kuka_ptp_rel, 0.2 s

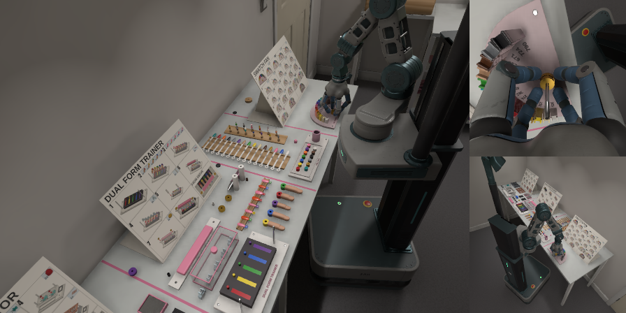R joints 128 -89 17 141 0 22 -134, 152 -289 813, 0 0 -100, -9 100 0, 34, tips 0 -27 157, 27 0 157, 0 26 157, -26 0 157. Torso joints 573. Base. Camera 405 1003 1721, 15 -72 -68, -99 -11 -10

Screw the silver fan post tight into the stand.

PTP_REL {A1 -0.78, A2 0.81, A3 -0.17, A4 0.58, A5 0.06, A6 -0.44, A7 -15.24}
